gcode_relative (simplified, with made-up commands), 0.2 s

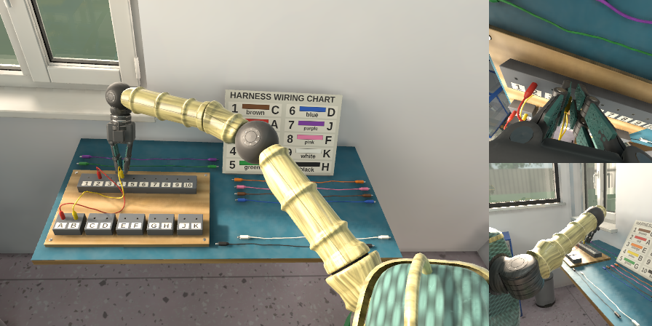R 955 -245 76, -29 37 -89, -76 -65 -2, 11. Base. Camera 204 245 931, 37 -62 -69, -81 -58 10

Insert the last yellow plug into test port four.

G91 G1 X-0.2 Y0.9 Z-3.5 A0.0 B0.0 C0.0 S0.0
